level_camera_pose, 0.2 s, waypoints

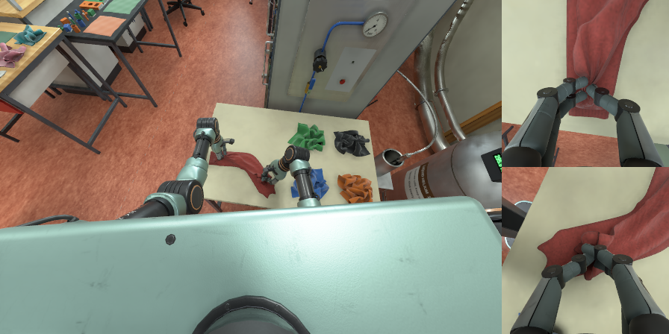R 73 780 281, -42 90 -7, -32 -7 95, 0, tips 0 5 142, 12 3 146, -12 17 144. L -146 782 420, 9 100 2, -4 2 -100, 0, tips 0 10 145, 12 -4 147, -12 -4 147. Base. Head -4 66. Camera 1595, 0 91 41, 100 0 0
R518695320458590493468493595000t500500500i500500500m500500500 L464695355509600502496502400000t500500500i500500500m500500500 B500500500 E500500

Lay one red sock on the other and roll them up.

R517696318t500517489i500482490m500489496 L462697353t500476486i500519490m500520489
